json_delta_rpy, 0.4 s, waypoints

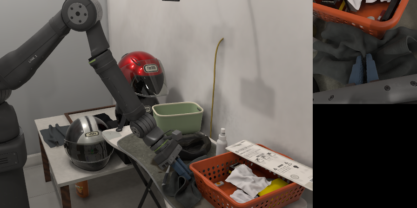R 568 -380 24, 46 -53 -71, -75 -66 0, 10. Camera 72 -1142 603, 42 84 -34, 89 -45 -1

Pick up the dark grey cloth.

{"arm": {"position": {"x": 0.0, "y": 0.0, "z": 20.0}, "rotation": {"roll": 0.1, "pitch": -0.1, "yaw": 0.1}, "grip": 0.05}}
